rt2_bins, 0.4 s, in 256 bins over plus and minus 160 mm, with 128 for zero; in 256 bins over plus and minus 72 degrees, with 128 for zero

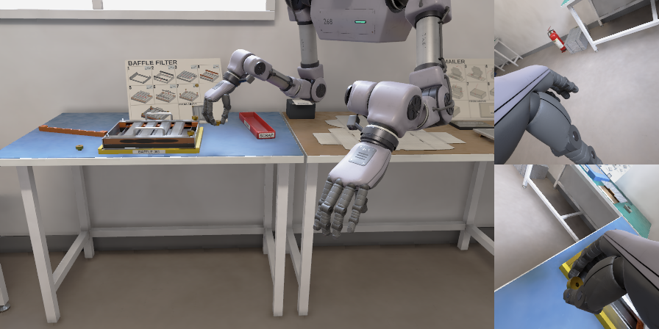R 353 -297 884, 0 0 -100, 97 -26 0, 17, tips 16 30 124, 22 61 125, 5 64 125, -12 57 121, -30 58 109. L 593 425 885, 0 0 -100, -100 0 0, 96, tips 15 12 123, 26 -105 124, 5 -106 125, -16 -106 122, -40 -102 103. Base. Camera 1151 819 1225, -60 -72 -34, -77 64 1

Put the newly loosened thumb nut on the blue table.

0 128 128 128 128 128 128 249 128 128 128 128 128 128 128 129 129 128 128 128 128 128 128 128 128 128 128 128 128 0 128 128 128 128 128 128 128 128 128 128 128 128 128 128 128 71 178 118
